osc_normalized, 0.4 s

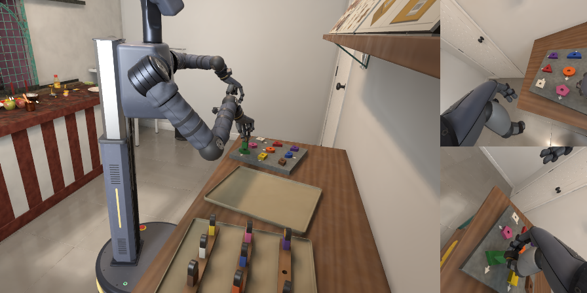R 466 140 101, 25 -16 -95, 56 83 0, 11, tips 15 33 124, 24 59 125, 7 59 125, -10 42 56, -22 42 51. L 419 330 242, 0 0 -100, -92 -38 0, 51, tips 15 -13 124, 24 -79 125, 6 -80 125, -10 -40 66, -21 -39 60. Base. Camera 237 -1157 597, 7 92 -39, 100 -6 5

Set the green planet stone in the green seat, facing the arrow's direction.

[0.002, 0.000, -0.056, 0.000, 0.000, 0.000, 1.00, 0.007, -0.004, 0.002, 0.000, 0.000, 0.000, 0.000, 0.000, 0.000, 0.000, 0.000, 0.000, 0.000, 0.000, 0.000, 0.000, 0.000, 0.000, 0.000, 0.000, 0.000, -0.07, 0.000, 0.000, 0.000, 0.000, 0.000, 0.000, 0.000, 0.000, 0.000, 0.000, 0.000, 0.000, 0.000, 0.000, 0.000, 0.000, 0.000, 0.000]
